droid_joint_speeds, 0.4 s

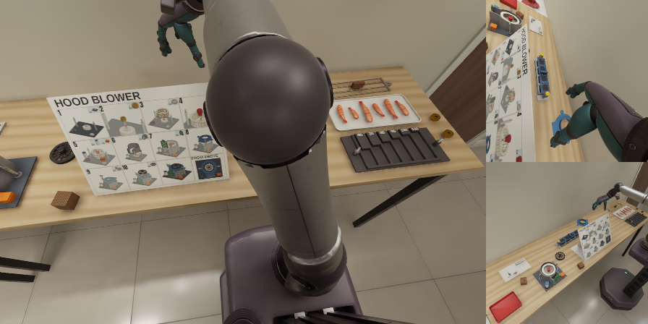R joints -53 23 -52 76 47 67 -56, 547 233 305, 0 0 -100, 60 80 0, 95, tips 15 -8 124, 24 102 125, 7 101 125, -10 40 66, -21 39 60. Torso joints 655. Base. Camera 9 147 645, 51 -7 -86, -13 -99 0

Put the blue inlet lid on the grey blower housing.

[0.81, 0.69, 0.23, -0.97, 0.44, 0.41, -0.15, 0.02, 0.000, 0.000, 0.000, 0.000, 0.000, 0.000, 0.000, 0.000, 0.000, 0.000, 0.000, 0.000, 0.000, 0.000, 0.000, 0.001, 0.000, 0.000, 0.000]
